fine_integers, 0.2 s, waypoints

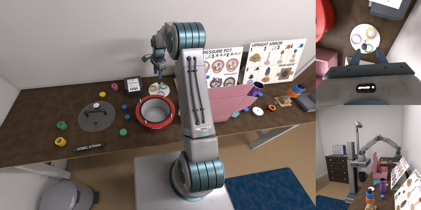R 675 44 143, 1 1 -100, 93 37 1, 46. Base. Head -9 54. Camera 2 153 759, 57 -10 -82, -15 -99 1
67500,4363,14309,-17673,-25926,-234,4605,0,0,0,-1533,9500

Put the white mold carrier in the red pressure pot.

67643,4076,14150,-17676,-25922,-246,4605,5,0,-1,-1533,9500
